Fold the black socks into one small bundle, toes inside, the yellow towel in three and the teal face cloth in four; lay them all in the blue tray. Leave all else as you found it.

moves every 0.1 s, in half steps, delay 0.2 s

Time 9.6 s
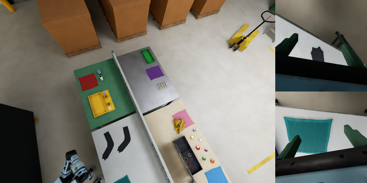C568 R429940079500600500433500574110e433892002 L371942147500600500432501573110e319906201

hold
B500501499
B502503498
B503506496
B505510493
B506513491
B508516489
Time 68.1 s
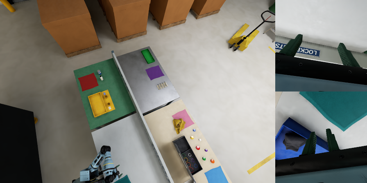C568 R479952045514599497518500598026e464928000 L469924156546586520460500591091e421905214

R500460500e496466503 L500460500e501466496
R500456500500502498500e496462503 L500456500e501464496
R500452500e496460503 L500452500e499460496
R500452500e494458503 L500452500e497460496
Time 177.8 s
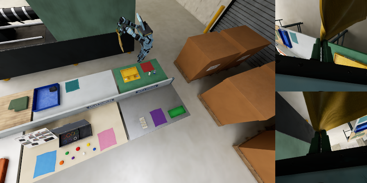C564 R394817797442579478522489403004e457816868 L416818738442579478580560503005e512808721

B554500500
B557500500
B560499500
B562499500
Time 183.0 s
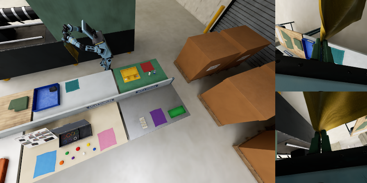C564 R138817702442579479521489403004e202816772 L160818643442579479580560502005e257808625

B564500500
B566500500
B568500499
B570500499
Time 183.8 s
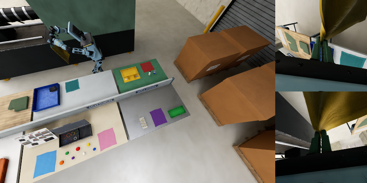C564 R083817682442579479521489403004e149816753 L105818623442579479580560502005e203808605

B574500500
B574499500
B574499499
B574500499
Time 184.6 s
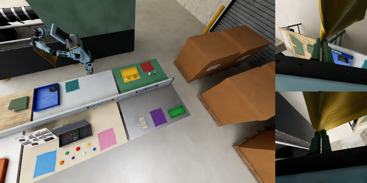C564 R022818660442579479521489403004e088816731 L043819601442579479580559502005e141808583

B565500500
B563500500
B560500500
B557500499
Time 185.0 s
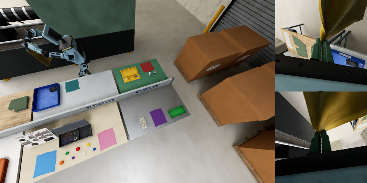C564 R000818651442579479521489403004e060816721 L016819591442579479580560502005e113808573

B554500499
B550499500
B546499500
B543500500
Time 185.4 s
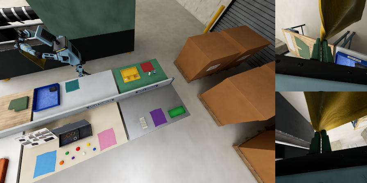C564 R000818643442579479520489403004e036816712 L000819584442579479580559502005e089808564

B539500500
B534500500
B530500499
B525500499
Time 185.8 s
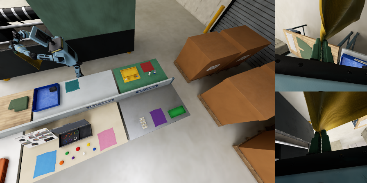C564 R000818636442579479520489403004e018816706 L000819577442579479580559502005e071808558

B520500500
B516500500
B511500500
B506500500
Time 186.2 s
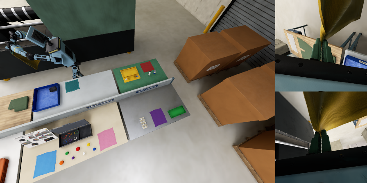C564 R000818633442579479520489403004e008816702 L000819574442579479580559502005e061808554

hold
hold
hold
hold
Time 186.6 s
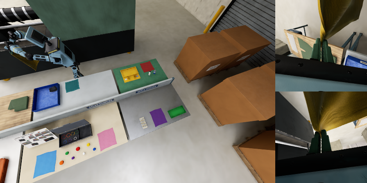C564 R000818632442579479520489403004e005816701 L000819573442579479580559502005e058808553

hold
hold
hold
hold
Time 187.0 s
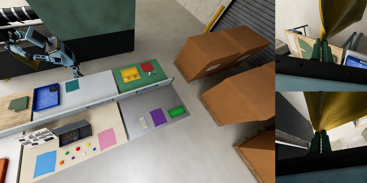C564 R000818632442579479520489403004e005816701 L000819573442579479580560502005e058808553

hold
hold
hold
hold
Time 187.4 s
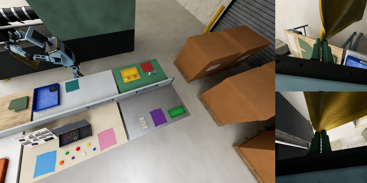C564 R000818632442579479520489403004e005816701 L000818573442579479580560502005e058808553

L500500500
hold
hold
hold
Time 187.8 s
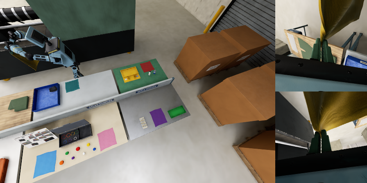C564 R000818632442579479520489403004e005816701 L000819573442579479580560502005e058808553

hold
hold
hold
hold
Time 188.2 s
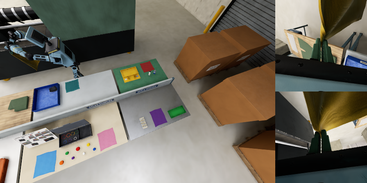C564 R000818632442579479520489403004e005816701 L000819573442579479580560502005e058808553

hold
hold
hold
hold
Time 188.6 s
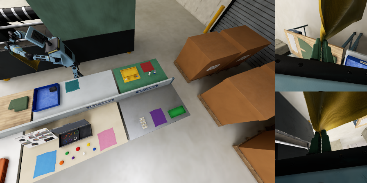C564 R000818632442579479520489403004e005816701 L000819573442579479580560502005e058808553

hold
hold
hold
B502499504
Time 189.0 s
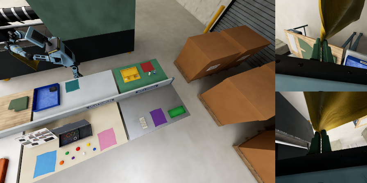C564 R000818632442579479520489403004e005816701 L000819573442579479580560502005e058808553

B505498510
B509498517
B514497524
B517496531
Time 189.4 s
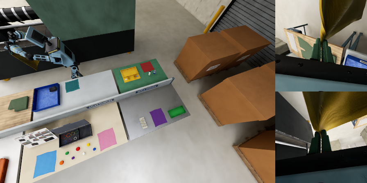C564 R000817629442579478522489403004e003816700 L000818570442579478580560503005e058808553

B520495537
B524494542
R500500500 B527493548
B530493554
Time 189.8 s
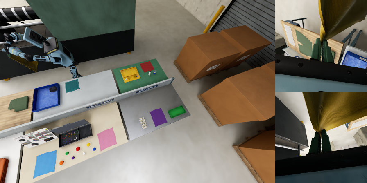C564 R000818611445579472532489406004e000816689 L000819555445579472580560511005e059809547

B532492559
B535492563
B537492568
B540492572
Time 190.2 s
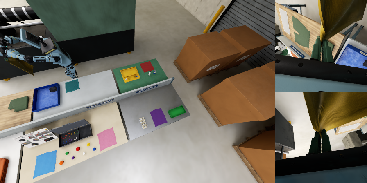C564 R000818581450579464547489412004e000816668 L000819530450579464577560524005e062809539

B542491575
B543490577
B544490580
B545491582
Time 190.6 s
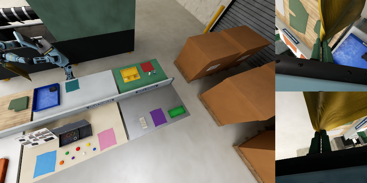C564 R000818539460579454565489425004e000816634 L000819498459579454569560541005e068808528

B546491583
B547491584
B547490584
B546490583
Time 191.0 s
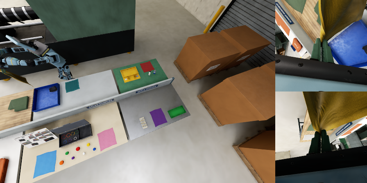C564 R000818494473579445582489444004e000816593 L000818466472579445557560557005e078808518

B546490582
B545491581
B544491579
B542491576
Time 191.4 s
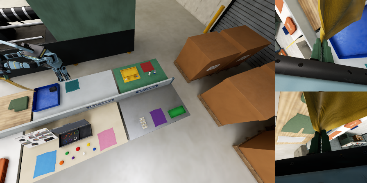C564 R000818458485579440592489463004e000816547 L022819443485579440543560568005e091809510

B540491573
B539492570
B537492566
B534492561
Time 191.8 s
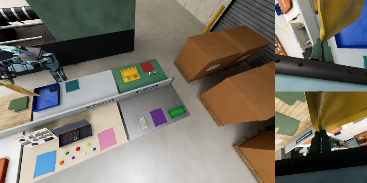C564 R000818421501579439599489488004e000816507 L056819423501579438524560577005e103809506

B531493556
B528493551
B524494545
B521495539
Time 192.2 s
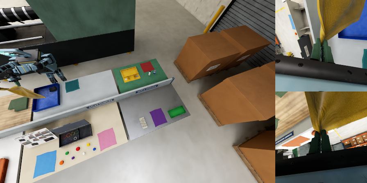C564 R021818401512579440599489506004e000816476 L083819414512579440510560580005e114809505

B518495533
B515496527
B511497521
B507498514
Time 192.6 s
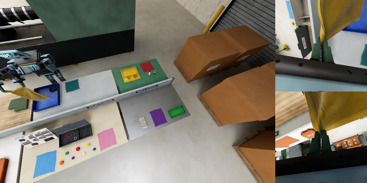C564 R040818392519579442598489518004e000816458 L100819412519579441500560580005e121808506

B504499507
hold
hold
hold
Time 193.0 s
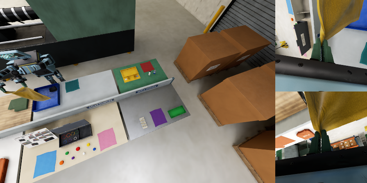C564 R046818390521579442597489521004e000816451 L106819412521579442498560580005e124808506

hold
hold
hold
hold
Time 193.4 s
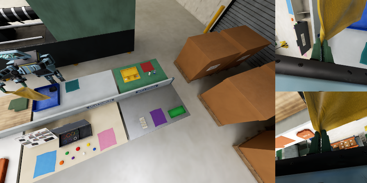C564 R046818390521579442597489521004e000816452 L105819412521579442498560580005e124808506

hold
hold
hold
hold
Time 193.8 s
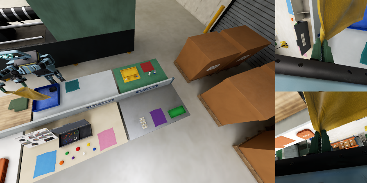C564 R046818390521579442597489521004e000816451 L105819412521579442498560580005e124808506

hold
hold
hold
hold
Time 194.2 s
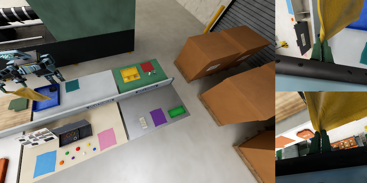C564 R046818390521579442597489521004e000816451 L105819412521579442498560580005e124808506

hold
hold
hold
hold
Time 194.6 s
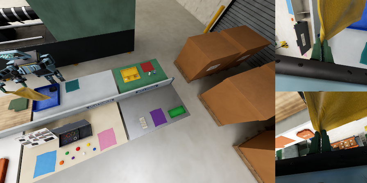C564 R046818390521579442597489521004e000816451 L105819412521579442498560580005e124808506

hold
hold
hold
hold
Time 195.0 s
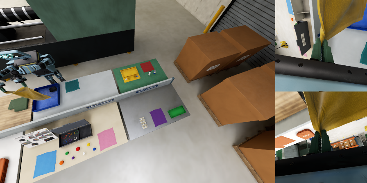C564 R046818390521579442597489521004e000816451 L105819412521579442498560580005e124808506

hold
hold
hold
R503514495 L505514497
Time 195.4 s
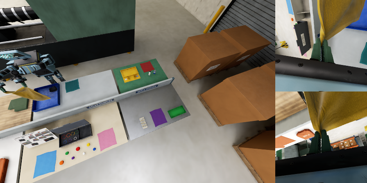C564 R046818390521579442597489521004e000816451 L105819412521579442498560580005e124808506

R508530488 L512530491
R511552477502500502500 L523552482502498502500
R515564474 L526566478
R512566483502498502500 L522568489502500502500
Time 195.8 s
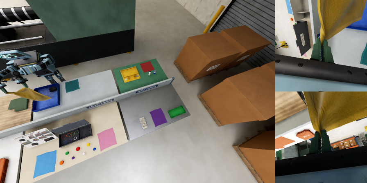C564 R047822388521579443597489521004e000818451 L107823411521579442498559580005e125810506

R504558501504498501500 L512558506504500501500
R492546527504500501500 L498544529504500501500
R482538545507500503500 L486538546507500503500
R478536556507500503500 L480536556509500502500
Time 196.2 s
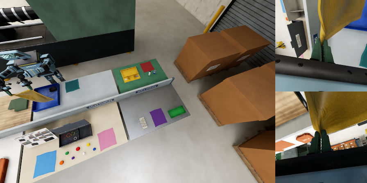C564 R049836386521581445597490522004e000825449 L111837410521581445496557582005e131817505

R477540561509500502500 L477538561509498502500
R476546565511500504500 L476544565511498504500
R474548567513498505500 L476550567512500506500
R474554565513498505500 L476554567513500505500
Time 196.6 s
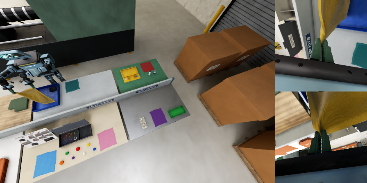C564 R045843397519583448597490521004e000830448 L107844420520583448496553584005e139820509

R476556565513500505500 L478556565513500503500
R477560563513500505500 L477560561513500503500
R477562561512500506500 L478562558513500505500
R481564552512500506500 L481564552513500505500
